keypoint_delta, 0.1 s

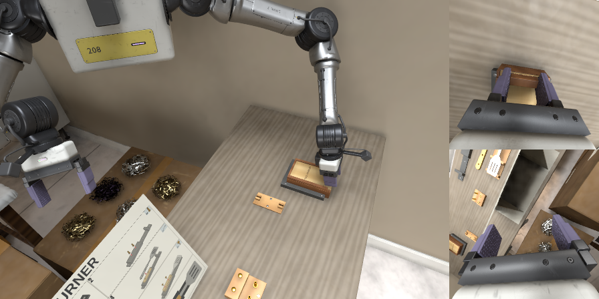R -377 474 379, 21 87 -45, -97 12 -21, 94. L 312 753 621, 21 97 -11, -46 0 -89, 47. Base. Camera 811, -5 69 72, 100 7 0

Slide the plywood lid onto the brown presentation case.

R499500500 L499501501491500487505500513 B500500500
